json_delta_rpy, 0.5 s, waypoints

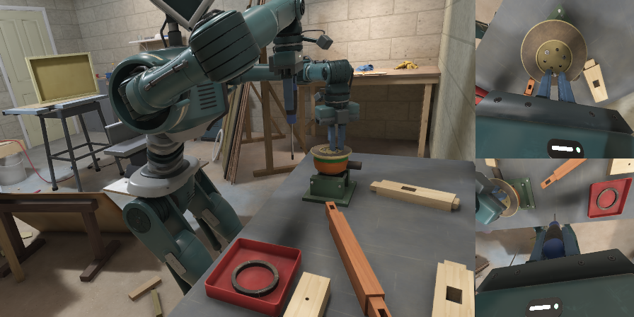R 358 -91 1080, 0 0 -100, -6 -100 0, 27. L 464 55 922, 1 1 -100, 92 39 1, 14. Base. Camera 468 -843 1227, -31 89 -34, 95 29 -10

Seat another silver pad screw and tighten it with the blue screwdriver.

{"right": {"position": {"x": 0.0, "y": 0.1, "z": 0.5}, "grip": 0.00}, "left": {"position": {"x": -0.3, "y": 0.8, "z": -7.3}}}
